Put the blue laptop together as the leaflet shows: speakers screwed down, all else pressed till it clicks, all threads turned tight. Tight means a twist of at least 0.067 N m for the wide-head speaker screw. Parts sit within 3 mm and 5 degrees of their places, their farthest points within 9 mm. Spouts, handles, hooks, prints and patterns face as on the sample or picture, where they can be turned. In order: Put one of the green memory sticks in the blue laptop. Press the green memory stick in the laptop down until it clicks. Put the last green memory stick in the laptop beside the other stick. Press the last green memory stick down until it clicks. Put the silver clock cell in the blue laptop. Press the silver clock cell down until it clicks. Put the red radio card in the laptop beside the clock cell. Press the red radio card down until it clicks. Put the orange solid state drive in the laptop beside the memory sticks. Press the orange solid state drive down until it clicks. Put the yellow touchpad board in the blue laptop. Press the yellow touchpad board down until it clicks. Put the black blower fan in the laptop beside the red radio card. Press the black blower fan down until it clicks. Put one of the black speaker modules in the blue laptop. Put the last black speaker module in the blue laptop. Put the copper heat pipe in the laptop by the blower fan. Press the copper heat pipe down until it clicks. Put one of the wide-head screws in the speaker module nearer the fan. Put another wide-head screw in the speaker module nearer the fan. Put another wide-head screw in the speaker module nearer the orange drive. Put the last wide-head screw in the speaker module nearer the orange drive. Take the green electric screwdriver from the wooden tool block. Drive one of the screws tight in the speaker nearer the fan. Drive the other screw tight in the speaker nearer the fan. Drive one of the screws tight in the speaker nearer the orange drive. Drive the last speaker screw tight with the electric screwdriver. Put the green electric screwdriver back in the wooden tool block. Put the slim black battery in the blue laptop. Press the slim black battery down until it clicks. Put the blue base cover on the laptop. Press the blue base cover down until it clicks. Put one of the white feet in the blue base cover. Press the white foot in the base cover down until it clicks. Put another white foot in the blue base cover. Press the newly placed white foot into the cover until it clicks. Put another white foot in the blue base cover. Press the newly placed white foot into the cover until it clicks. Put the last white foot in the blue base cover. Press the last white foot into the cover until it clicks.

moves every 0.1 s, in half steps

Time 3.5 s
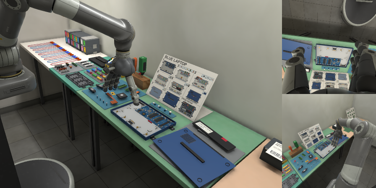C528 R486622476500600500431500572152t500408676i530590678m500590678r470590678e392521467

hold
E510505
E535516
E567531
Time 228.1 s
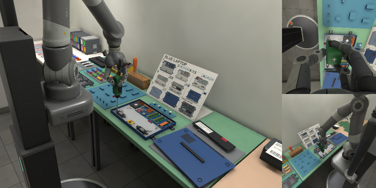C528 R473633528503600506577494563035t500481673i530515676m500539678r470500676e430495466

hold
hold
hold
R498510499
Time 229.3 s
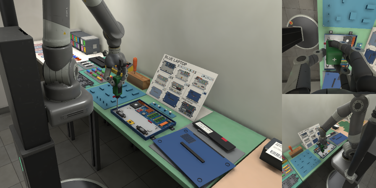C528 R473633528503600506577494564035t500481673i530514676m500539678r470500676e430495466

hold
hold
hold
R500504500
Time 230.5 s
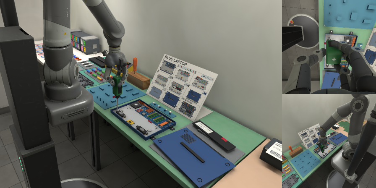C528 R473632527502600505576495565035t500481674i530514676m500539678r470500676e430496465

R544466450501504498500e506500444
R545482442501504498500t500532482m500469493r500490494
R540498452m500468492r500498499
R527504468498502499500r500501501
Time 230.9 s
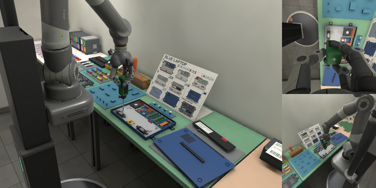C528 R483628516503600506577494563035t500482674i530513675m500540678r470493671e430496455

R513508480
R507506491
R502502497498500499500
hold
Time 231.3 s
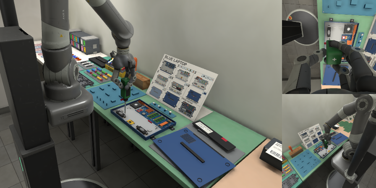C528 R485629514503600506578494563035t500482673i530514675m500540678r470494672e430496456

hold
R498500499
R497500498i500487495m500467492r500501501
hold
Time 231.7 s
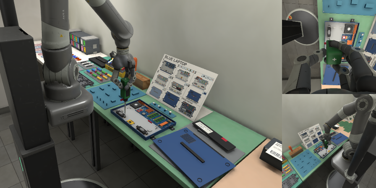C528 R485629513504600505578494563035t500482673i530514675m500540678r470494672e430496456

hold
hold
R498506499500502500500
R500512497
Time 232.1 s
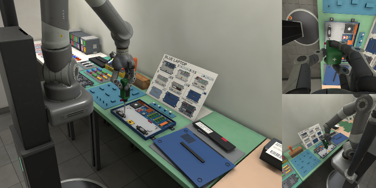C528 R484630513503600505578494562035t500482673i530514675m500540679r470495673e430496456

R500512500
R500508500m500466491r500501501
R500506500
R500508500
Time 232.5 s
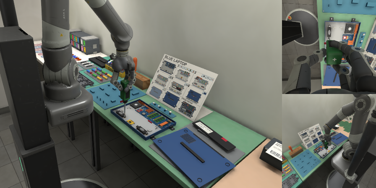C528 R484632513504600505578494562035t500482673i530514675m500540679r470495673e431495459

R500512500
R498514499
hold
Rt500530484i500487495m500468492r500492495
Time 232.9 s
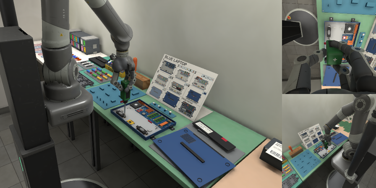C528 R485632513504600506578493562035t500483673i530514675m500541679r470496674e431495459

hold
R498512499
Rr500496497
R498512499r500495497
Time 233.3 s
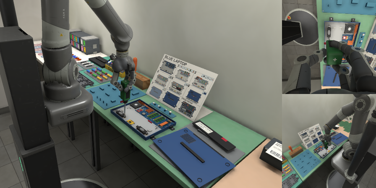C528 R485633513504600506578493562035t500483673i530514675m500541678r470493671e431495459

hold
hold
R498512499
hold
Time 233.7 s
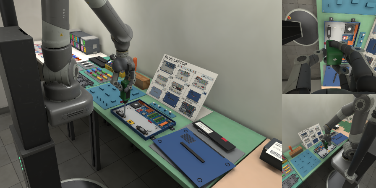C528 R485633513504600506578493562035t500483673i530514675m500541678r470493671e431495460

R498512499
hold
hold
hold
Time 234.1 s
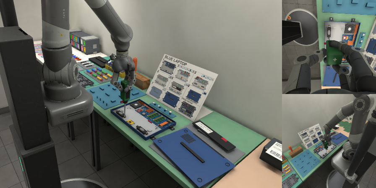C528 R485633513504600506578493562035t500483673i530514675m500541678r470493671e431495460

R498512499
hold
hold
hold
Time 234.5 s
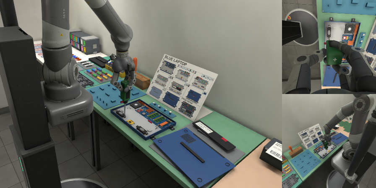C528 R485633513504600506578493562035t500483673i530514675m500541678r470493671e431495460

R498512499
hold
hold
hold
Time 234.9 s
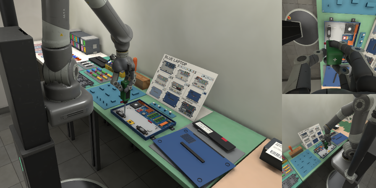C528 R485633513504600506578493562035t500483673i530514675m500541678r470493671e431495460

R500512497
hold
R498512499
R498512499497502500500
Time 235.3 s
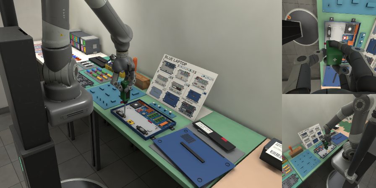C528 R484633513504600506577493563035t500483673i530513675m500541678r470493671e431495460

hold
hold
R500508500
R500504500
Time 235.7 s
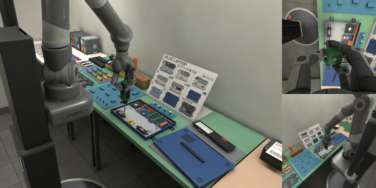C528 R484633513504600505577493563035t500483673i530513675m500541679r470493671e431495460

R500502500499502502500
hold
R498502499
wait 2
R501488498
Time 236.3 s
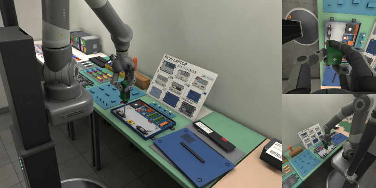C528 R484633513504600505577494564035t500483673i530513675m500541679r470493671e431495460

R506474492
R525472471
R545470449
R556486432
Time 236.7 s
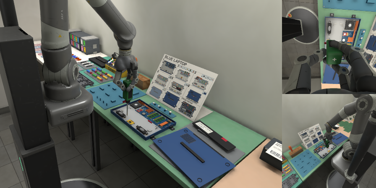C528 R488629509504600505577494563035t500482674i530513675m500541679r470491670e430496454

R561494431e505502494
R552496439e506502499
R541498448
R526504467
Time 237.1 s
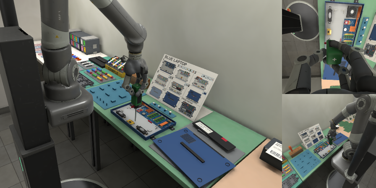C528 R501628493503600505578494563035t500482674i530513675m500541679r470491670e431496455

R515508484
R508506493
R502500497500502497500
hold
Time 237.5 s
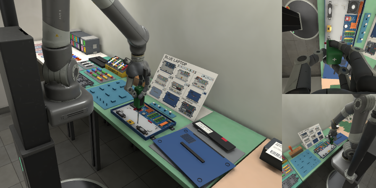C528 R503629491504600505578494562035t500482674i530513675m500541679r470491670e432496457

hold
R500506503497498500500
R500510503496498502500
R499510502
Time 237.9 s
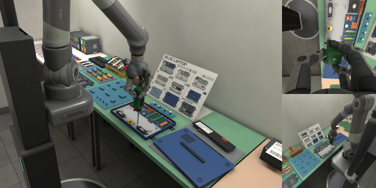C528 R503631491504600503578495563035t500482674i530513675m500541679r470491670e432496461

R498508499
R500508497
R502508501
R499510502r500498499
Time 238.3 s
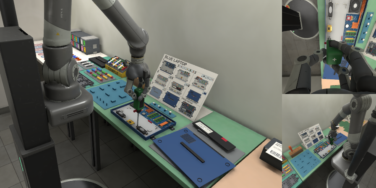C528 R503632491504600503578495563035t500482674i530513675m500541679r470491670e433496464

R498512499
hold
hold
hold
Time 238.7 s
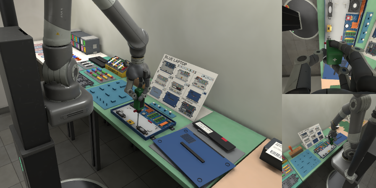C528 R503632491504600504578495563035t500483673i530513675m500541679r470491670e433496465

hold
hold
hold
R497512500
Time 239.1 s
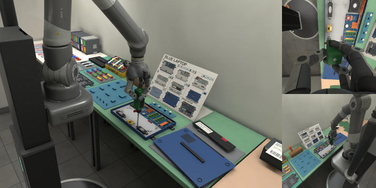C528 R503632491504600504578495563035t500483673i530513675m500541679r470491670e433496465

hold
hold
hold
hold
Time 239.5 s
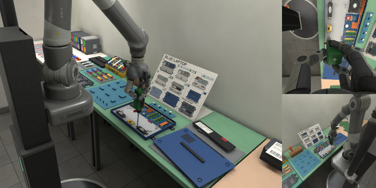C528 R503632491504600504578495563035t500483673i530513675m500541679r470491670e433496465

hold
hold
R497512498
hold
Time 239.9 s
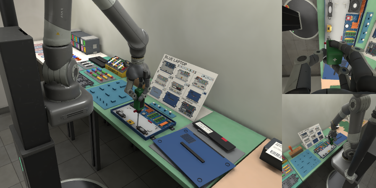C528 R503633491504600504578495563035t500483673i530513675m500541679r470491670e433496465

hold
hold
hold
R497512500
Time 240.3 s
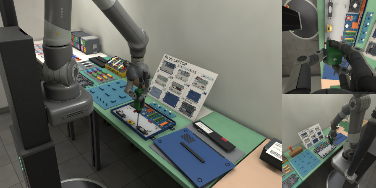C528 R503633491504600504578495563035t500483673i530513675m500541679r470491670e433496465

hold
hold
hold
hold
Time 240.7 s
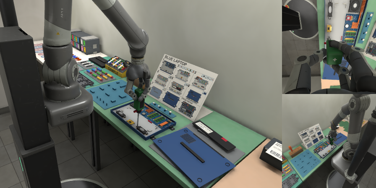C528 R503633491504600504578495563035t500483673i530513675m500541679r470491670e433496466

hold
hold
hold
hold
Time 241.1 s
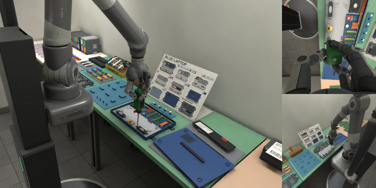C528 R503633491504600504577495563035t500483673i530513675m500541679r470492670e433496466

hold
hold
hold
R496506499
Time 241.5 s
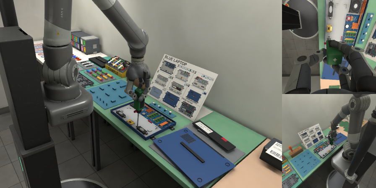C528 R503633491504600504576494564035t500483673i530513675m500541679r470492670e433496466

R496502499
R498502499499500502500
R498500499499496502500
R498500499500498500500
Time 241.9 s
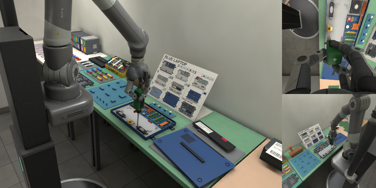C528 R503633491504600503575495566035t500483673i530513675m500541679r470491670e433496465

hold
hold
hold
R501486498
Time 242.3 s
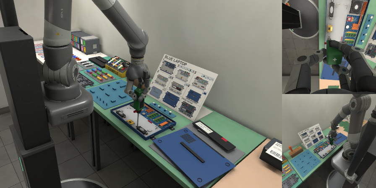C528 R503633491504600504575495566035t500483673i530513675m500541679r470491670e433496464

R506474492
R525474468500502500500
R542484449500504500500
R549492447500506500500
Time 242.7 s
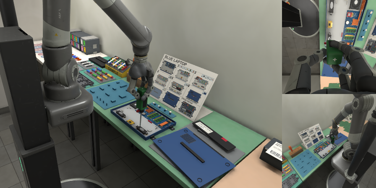C528 R508628485504600504576495565035t500483673i530513675m500541679r470491670e433496462

R541496451500506500500
R528502464e518506565
R516506479500502500500e515506555
R508506493e510504526
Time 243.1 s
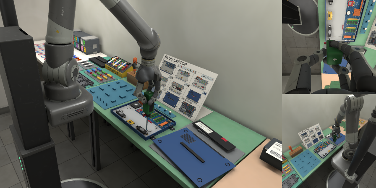C528 R515629477503600504578495562035t500483673i530513675m500541679r470491670e436497475

Re505502504
hold
hold
R498504503500500497500
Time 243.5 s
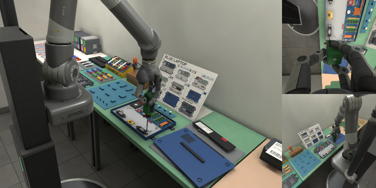C528 R515629477503600504578495562035t500483673i530513675m500541679r470491670e437497476

R496510505
R498510503500500497500
R500508500
R500508500
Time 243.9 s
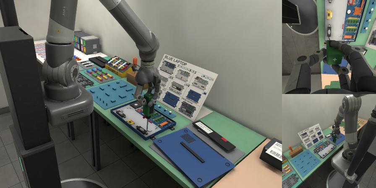C528 R514632477505600503578494562035t500483673i530513675m500541679r470491670e437497477

R500508500
R500510500
R500512500
R497512500
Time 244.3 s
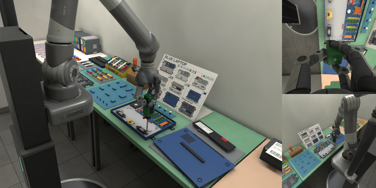C528 R515632477505600504578493562035t500483673i530513675m500541679r470491670e438497478

R497512500
hold
hold
hold
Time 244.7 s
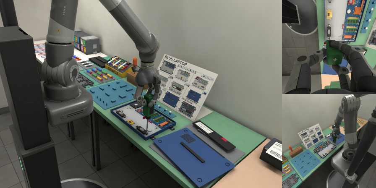C528 R515632477506600504578493562035t500483673i530513675m500541679r470491670e438497478

hold
hold
R497512500
hold
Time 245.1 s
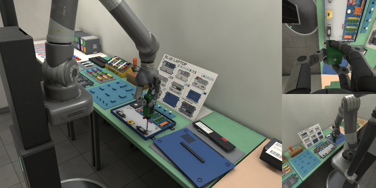C528 R515632477506600504578493562035t500483673i530513675m500541679r470491670e438497478

hold
R499512502
hold
R497512500
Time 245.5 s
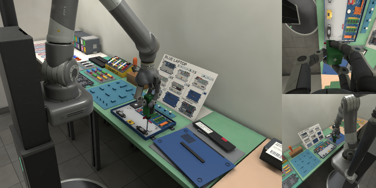C528 R515632477506600504578493562035t500483673i530513675m500541679r470491670e438497478

hold
R497512500
hold
hold
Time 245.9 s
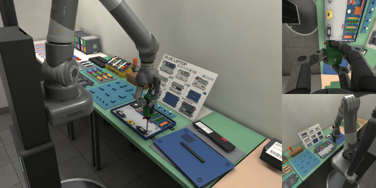C528 R515633477506600504578493562035t500483673i530513675m500541679r470491670e438497478

hold
R497512500
hold
hold
